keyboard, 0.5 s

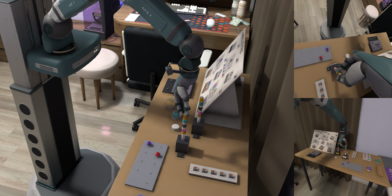R 138 658 833, 19 80 -57, -25 60 76, 7, tips 15 35 124, 24 59 125, 6 56 124. Camera 828, 1 58 81, 100 -1 0

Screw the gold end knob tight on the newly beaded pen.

> d4 s1 e56 x7 thumb 1 7 -4 index 0 -3 -2 middle -1 -3 -2
